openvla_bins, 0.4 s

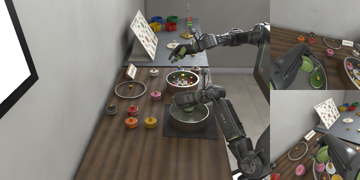R 204 -169 1312, -69 68 24, -23 -52 82, 14, tips 15 27 124, 15 67 125, 6 44 75, -10 40 67, -21 39 59. L 211 42 1157, -6 14 99, 99 -14 8, 12, tips 15 -28 124, 15 -66 125, 7 -43 68, -10 -40 61, -22 -40 56. Base. Camera 778, -7 -84 -54

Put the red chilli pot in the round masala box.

128 128 128 128 128 128 37 128 128 128 128 128 128 128 128 128 128 128 128 128 128 128 53 137 123 124 84 100 34 128 128 128 128 128 128 128 129 130 128 128 129 129 129 131 128 128 128
